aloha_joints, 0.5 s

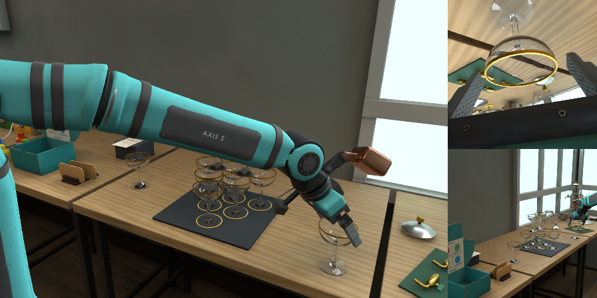R joints 24 -4 115 0 34 0, 664 -273 111, 51 -23 -83, 42 91 0, 110. Camera 6 -567 540, 66 66 -34, 71 -70 1
[0.426, -0.063, 2.007, 0.000, 0.602, 0.005, 1.00]

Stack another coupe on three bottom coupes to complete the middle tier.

[0.427, -0.056, 2.011, 0.002, 0.591, 0.003, 0.73]
